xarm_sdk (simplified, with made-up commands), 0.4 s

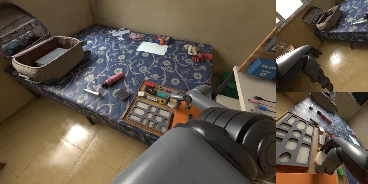R 293 -498 89, 0 0 -100, 99 11 0, 50, tips 17 13 124, 26 79 125, 6 79 125, -13 42 57. L 419 439 334, 0 0 -100, -100 0 0, 96, tips 17 13 122, 29 -106 123, 6 -107 125, -18 -107 121. Base. Head -38 50. Camera 111 -47 724, 51 -40 -76, -62 -79 0
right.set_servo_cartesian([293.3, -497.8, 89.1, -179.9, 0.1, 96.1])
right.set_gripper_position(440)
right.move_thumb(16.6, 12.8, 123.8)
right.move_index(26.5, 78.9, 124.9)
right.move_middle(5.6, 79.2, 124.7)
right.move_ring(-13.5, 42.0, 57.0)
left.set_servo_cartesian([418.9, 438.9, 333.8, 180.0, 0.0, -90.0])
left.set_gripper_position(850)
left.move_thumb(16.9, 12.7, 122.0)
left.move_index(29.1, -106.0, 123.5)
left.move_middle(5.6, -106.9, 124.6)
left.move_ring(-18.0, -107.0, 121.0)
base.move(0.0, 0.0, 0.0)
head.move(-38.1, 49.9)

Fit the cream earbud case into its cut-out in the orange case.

right.set_servo_cartesian([298.5, -395.4, 88.1, -179.9, -0.2, 113.9])
right.set_gripper_position(309)
right.move_thumb(18.4, 32.0, 121.6)
right.move_index(25.5, 69.6, 123.9)
right.move_middle(5.6, 69.0, 122.6)
right.move_ring(-13.2, 41.3, 57.4)
left.set_servo_cartesian([419.1, 439.0, 333.6, 180.0, 0.0, -90.0])
head.move(-38.0, 49.9)
